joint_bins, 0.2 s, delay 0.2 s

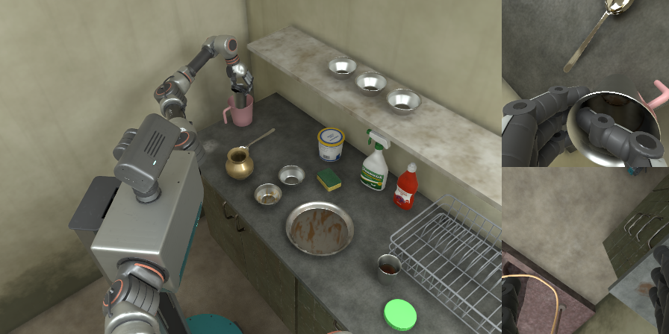R joints 127 58 -116 85 -72 97 114, 541 -397 368, 0 0 -100, 0 100 0, 126, tips 0 -75 145, 23 74 147, 0 74 147, -23 74 147. L joints 105 121 -84 62 -93 96 119, 145 860 240, 25 -2 -97, -97 1 -25, 0, tips 0 0 139, 23 -5 142, 0 -12 147, -23 -6 142. Torso joints 811. Base. Camera 491 -673 1337, -16 69 -71, 99 15 -8

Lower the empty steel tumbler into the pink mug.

128 128 128 128 128 128 128 255 128 128 128 128 128 128 128 128 128 128 128 128 122 117 133 98 126 124 118 1 128 128 128 128 128 128 128 128 128 128 128 128 128 128 128 128
